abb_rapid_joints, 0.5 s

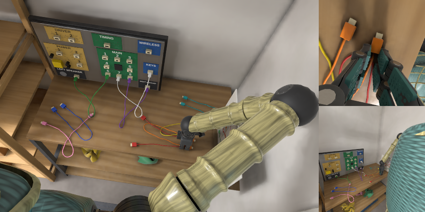R joints 128 63 -4 119 -109 -35 166, 449 -535 783, -2 -6 -100, -92 39 0, 15. Torso joints 761. Camera 33 -214 1954, 49 -17 -85, -21 -98 8
MoveAbsJ [127.9,62.7,-3.7,118.9,-109.1,-34.9,166.4], vmax, fine, tool0;
g_MoveTo 15.2;
Set_torso [761.1];

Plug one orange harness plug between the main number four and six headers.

MoveAbsJ [129.1,59.2,-5.6,119.4,-106.5,-30.3,152.6], vmax, fine, tool0;
g_MoveTo 0.0;
